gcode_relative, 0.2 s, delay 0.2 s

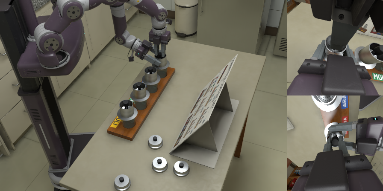R 523 2 158, 0 0 -100, -91 42 0, 24. L 522 2 119, 83 -35 -44, -39 -92 0, 59. Base. Camera 483 -1380 1137, -3 74 -67, 100 -2 -7

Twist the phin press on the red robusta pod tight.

T1 G91 G1 X0.0 Y-0.6 Z0.0 A0.0 B-0.2 C0.0 S38.6
T2 G91 G1 X0.0 Y0.0 Z0.0 A0.0 B0.0 C0.0 S51.0
